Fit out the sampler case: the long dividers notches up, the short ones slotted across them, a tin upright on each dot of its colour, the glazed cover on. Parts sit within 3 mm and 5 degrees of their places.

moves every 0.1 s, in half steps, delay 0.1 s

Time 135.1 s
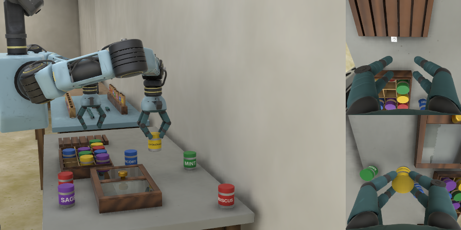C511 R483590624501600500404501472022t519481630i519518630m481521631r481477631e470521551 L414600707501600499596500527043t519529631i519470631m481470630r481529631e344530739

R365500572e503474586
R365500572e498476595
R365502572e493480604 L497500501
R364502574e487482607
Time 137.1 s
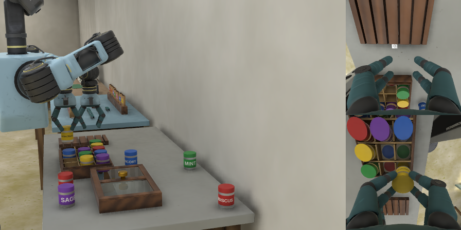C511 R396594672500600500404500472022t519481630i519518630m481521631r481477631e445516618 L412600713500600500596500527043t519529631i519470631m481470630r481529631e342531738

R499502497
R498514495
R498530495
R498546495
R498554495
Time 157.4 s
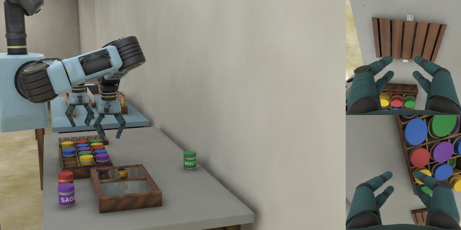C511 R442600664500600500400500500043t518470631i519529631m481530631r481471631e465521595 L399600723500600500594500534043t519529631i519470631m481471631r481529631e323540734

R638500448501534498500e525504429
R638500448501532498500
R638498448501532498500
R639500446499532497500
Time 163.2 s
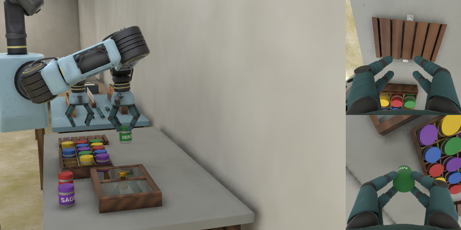C511 R453589650505600503401504510025t519481630i519522630m481522630r481480630e469513577 L399600723500600500594500534043t519529631i519470631m481471631r481529631e323540734

R350502525499470502500e471492582
R350502525501470503500e462490586
R351502523501470503500e455492590
R351504523501468503500e449496593
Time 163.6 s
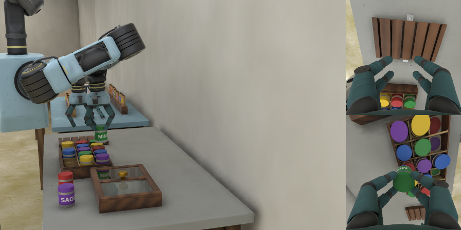C511 R430589654504600503400504493025t519481630i519522630m481522630r481480630e464511590 L399600723500600500594500534043t519529631i519470631m481471631r481529631e323540734

R356510521501470503500e445502593
R376520519501476503500e448508583
R403528515501482503500
R437524507
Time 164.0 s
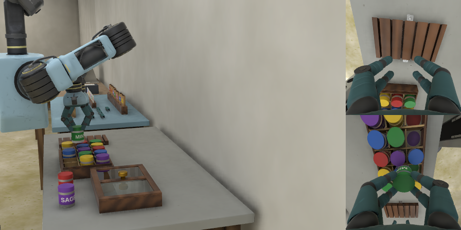C511 R408591658503600503403504477025t519481630i519522630m481522630r481480630e456510604 L399600723500600500594500534043t519529631i519470631m481471631r481529631e323540734

R467514502
hold
hold
hold
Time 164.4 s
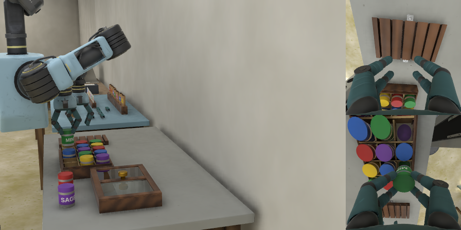C511 R400594659502600504404503473025t519481630i519522630m481522630r481480630e452512610 L399600723500600500594500534043t519529631i519470631m481471631r481529631e323540734

hold
R500514496
R501530494
R501546494
R500554496
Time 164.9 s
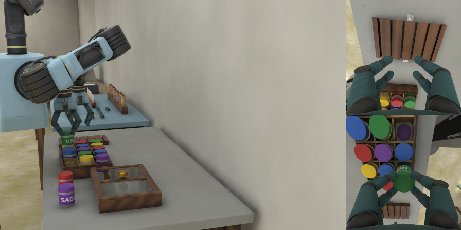C511 R400596659502600504404503473025t519481630i519522630m481522630r481480630e452513610 L399600723500600500594500534043t519529631i519470631m481471631r481529631e323540734

R499558497
R499556497
R499550497e491516516
R499540497
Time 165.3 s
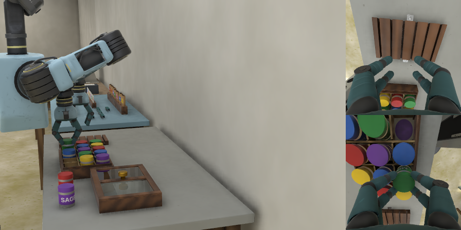C511 R400604659502600504404503473025t519481630i519522630m481522630r481480630e452517613 L399600723500600500594500534043t519529631i519470631m481471631r481529631e323540734

R499524497
R499512497
hold
hold
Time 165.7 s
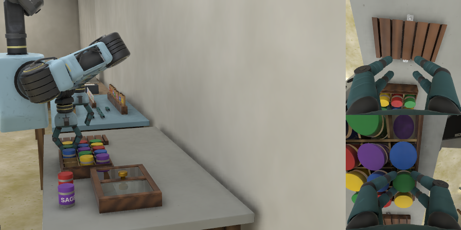C511 R400610659502600504404503473025t519481630i519522630m481522630r481480630e451518614 L399600723500600500594500534043t519529631i519470631m481471631r481529631e323540734

hold
R499500497t500505498i501491497m501491497r501509497
Rt500500501i500501500m500501500r500501500
R499498497t500498500i500502500m500502500r500498500
R499492497t500496500i500504500m500504500r500496500
R503470495t500493500i500506500m500506500r500493500
R511448488500498500500t500492500i500507500m500507500r500492500
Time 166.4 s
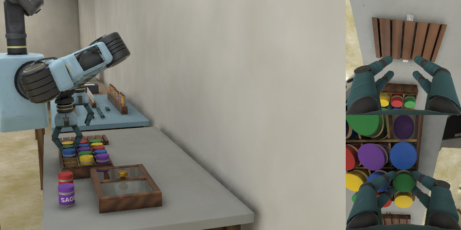C511 R400609659502600504404503473033t519477630i519526630m481526630r481477631e451518614 L399600723500600500594500534043t519529631i519470631m481471631r481529631e323540734

R536442463500496500500t500495500i500503500m500503500r500495500
R562452436500492500500i500501501
R584470414500490500500m500499501e563472393
R594484403497490501500t500500501e561476381
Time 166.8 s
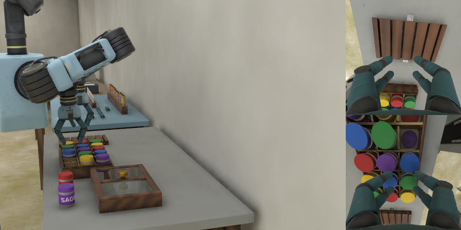C511 R406601653502600504404503471043t519471630i519530631m481530630r481471631e456514607 L399600723500600500594500534043t519529631i519470631m481471631r481529631e323540734

R599494399497490501500
R600498397496490500500
R601500396496490500500
R601500396496490500500e529506347
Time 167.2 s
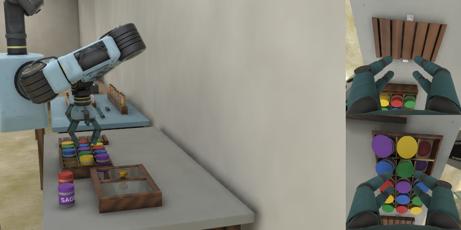C511 R422600638501600504406502465043t519471631i519530631m481529631r481471631e465511586 L399600723500600500594500534043t519529631i519470631m481471631r481529631e323540734

R601500396496490500500e514508341
R601500396496488500500e501516341
R600500397496488498500e487522340
R600500397498488499500e475544338
